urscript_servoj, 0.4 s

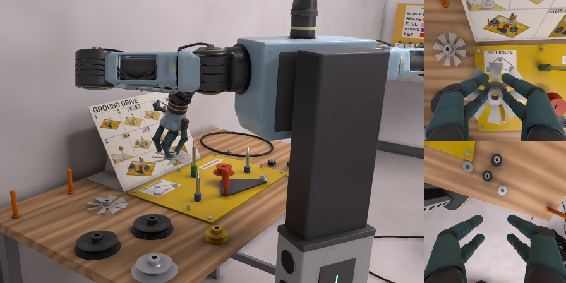R joints 92 92 -104 120 84 -80 70, 365 -390 166, 0 0 -100, 76 -65 0, 39, tips 19 -28 131, 19 28 131, -19 28 131, -19 -28 131. L joints 90 66 -107 135 -118 81 12, 385 234 160, 23 13 -96, 48 -88 -1, 20, tips 19 18 131, 19 -18 131, -19 -19 131, -19 19 131. Torso joints 782. Base. Camera -880 662 608, 87 -40 -30, -41 -91 2
servoj([1.5982, 1.6028, -1.8074, 2.1028, 1.4617, -1.3919, 1.2239]) # right
rq_move(165) # right
set_thumb([0.019, -0.028, 0.131]) # right
set_index([0.019, 0.028, 0.131]) # right
set_middle([-0.019, 0.028, 0.131]) # right
set_ring([-0.019, -0.028, 0.131]) # right
servoj([1.5763, 1.1465, -1.8756, 2.3561, -2.0533, 1.4144, 0.2074]) # left
rq_move(210) # left
set_thumb([0.019, 0.018, 0.131]) # left
set_index([0.019, -0.018, 0.131]) # left
set_middle([-0.019, -0.019, 0.131]) # left
set_ring([-0.019, 0.019, 0.131]) # left
set_torso([0.782])
set_base([0.000, 0.000, 0.0000])

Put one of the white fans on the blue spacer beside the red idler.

servoj([1.5948, 1.6031, -1.8115, 2.1017, 1.4593, -1.3849, 1.2230]) # right
servoj([1.5412, 0.7290, -1.8130, 2.1556, -2.0029, 1.4227, 0.2317]) # left
set_middle([-0.019, -0.008, 0.128]) # left
set_ring([-0.019, 0.008, 0.129]) # left
set_torso([0.784])
set_base([0.000, 0.000, 0.0001])
